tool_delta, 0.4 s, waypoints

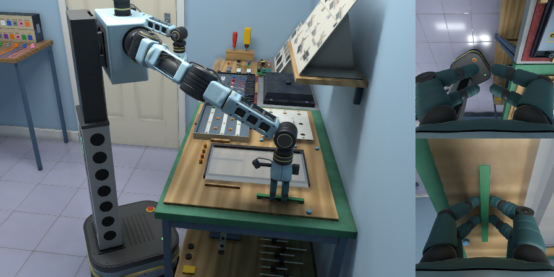R 241 748 1011, 0 100 0, 17 0 99, 13, tips 19 -14 131, 19 15 131, -19 15 131, -19 -15 131. L -132 663 1903, 0 100 0, 99 0 -15, 15, tips 19 16 109, 19 -15 109, -19 -15 109, -19 16 109. Base. Camera 777, 1 47 88, 100 -2 0

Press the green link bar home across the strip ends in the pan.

R500500500500500500487t500522488i500469481m500469480r500531480 L500500500500500500501t500500500i500500500m500500500r500500500 B500500500
